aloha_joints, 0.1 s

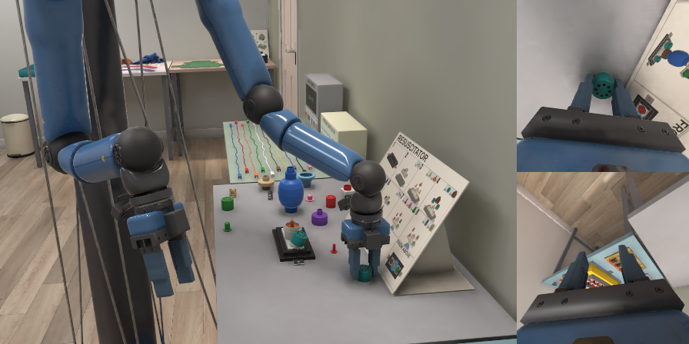R joints 15 -12 122 0 -89 -26, 416 -305 179, 33 -9 -94, -17 97 -15, 52. L joints -8 24 51 0 -74 -35, 550 147 19, 0 0 -100, 69 73 0, 34. Torso joints 816. Base. Camera 963 -831 623, -55 77 -33, 82 57 -3
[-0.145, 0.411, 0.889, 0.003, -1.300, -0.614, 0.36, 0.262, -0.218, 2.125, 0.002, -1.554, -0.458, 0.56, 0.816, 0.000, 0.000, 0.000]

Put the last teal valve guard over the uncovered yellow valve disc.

[-0.141, 0.364, 0.998, 0.003, -1.361, -0.622, 0.00, 0.262, -0.220, 2.127, 0.002, -1.553, -0.458, 0.56, 0.816, 0.000, 0.000, 0.000]
